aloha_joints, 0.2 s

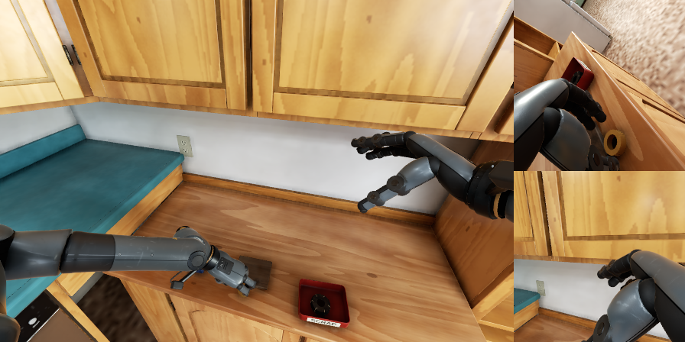R joints 32 59 -2 128 -107 56 -124, 479 -46 514, 19 75 -64, 92 9 38, 96, tips 17 -13 122, 29 106 123, 6 107 125, -18 107 121. L joints 36 78 -69 117 93 -27 -65, 463 202 60, 28 -2 -96, 2 100 -1, 47, tips 17 -15 123, 26 -79 125, 6 -78 124, -13 -40 67. Torso joints 687. Base. Camera 135 28 720, 79 26 -55, 31 -95 0
[0.629, 1.354, -1.211, 2.047, 1.625, -0.475, -1.131, 0.49, 0.017, -0.015, 0.123, 0.026, -0.079, 0.125, 0.006, -0.078, 0.124, -0.013, -0.040, 0.067, 0.551, 1.029, -0.033, 2.234, -1.875, 0.983, -2.158, 1.00, 0.017, -0.013, 0.122, 0.029, 0.106, 0.123, 0.006, 0.107, 0.125, -0.018, 0.107, 0.121, 0.687, 0.000, 0.000, 0.000]

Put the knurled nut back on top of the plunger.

[0.638, 1.321, -1.219, 2.036, 1.618, -0.506, -1.173, 0.49, 0.017, -0.015, 0.123, 0.027, -0.078, 0.125, 0.006, -0.078, 0.125, -0.013, -0.040, 0.067, 0.551, 1.028, -0.033, 2.235, -1.876, 0.983, -2.157, 1.00, 0.017, -0.013, 0.122, 0.029, 0.106, 0.124, 0.006, 0.107, 0.125, -0.018, 0.107, 0.121, 0.687, 0.000, 0.000, 0.000]
